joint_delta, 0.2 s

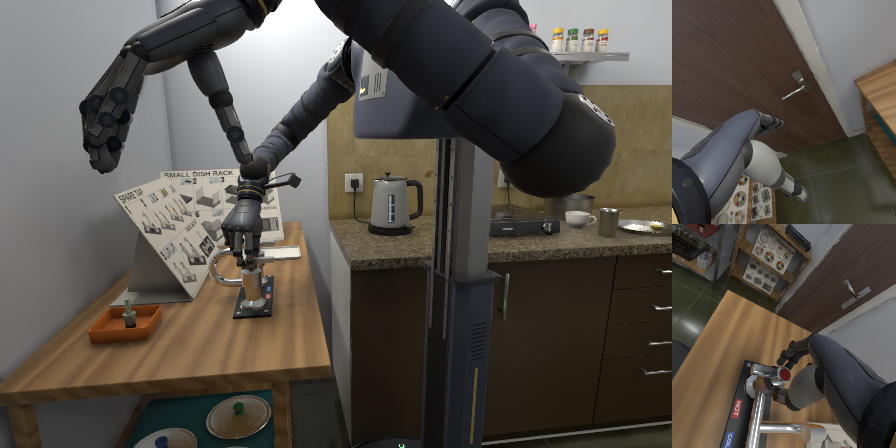R joints 32 54 -73 119 43 -41 6, 369 -114 117, 0 1 -100, 49 87 1, 32, tips 15 23 124, 24 70 125, 6 70 125, -10 40 59, -22 40 54. L joints 24 51 0 120 50 -97 23, 494 359 376, 0 0 -100, -100 0 0, 96, tips 15 12 123, 21 -106 124, 4 -106 125, -13 -107 122, -28 -104 102. Torso joints 910. Base. Camera 491 762 392, -34 -91 -22, -94 35 -1

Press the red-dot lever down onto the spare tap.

R500500500500500500500501t500500500i500501500m501500500r500501505l501499505 B500500500
